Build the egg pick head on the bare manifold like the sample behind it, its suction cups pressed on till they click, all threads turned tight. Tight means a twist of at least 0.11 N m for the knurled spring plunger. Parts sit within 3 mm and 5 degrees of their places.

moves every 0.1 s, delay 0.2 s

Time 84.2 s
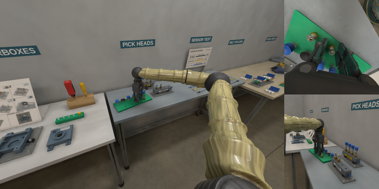C534 R494630430500600500438500421034e601565376

R499500500500499500466
hold
hold
hold
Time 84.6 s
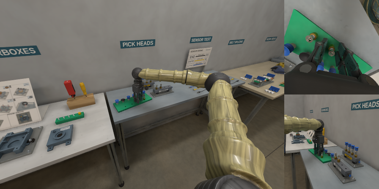C534 R494630430500600500439500421033e601565376

hold
hold
R500487500500492500500
R502474501500483500500
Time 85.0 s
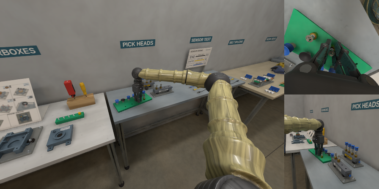C534 R494630430500600500439500421014e601565376

R508462505500475500500e504492497
R516457510500468500500e508492495
R525461517500465500500e510492494
R531466522500465500500e512494493
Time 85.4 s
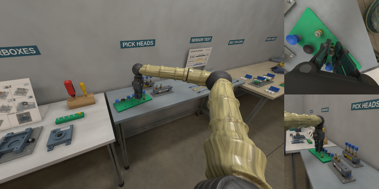C534 R496618432500600500465500406014e603561375

R535474524500465499500e512497493
R537479526501465499500e512498493
R539483527501465500500e513501493
R540487527501465500500
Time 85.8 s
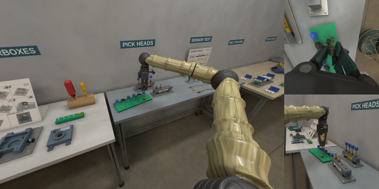C534 R511605442500600499518499402014e608559371

R542493529501464499500
R542497529501465499500
R541500529501464499500e507504496
R541503528501464499500e505507498
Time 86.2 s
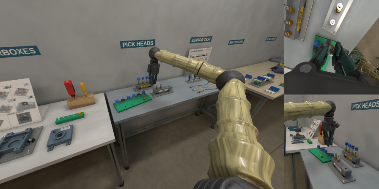C534 R529600454499600499565500424014e612560369

R541508528501465499500e505508498
R540512528501466500500
R532515523501470500500
R523516516501476499500
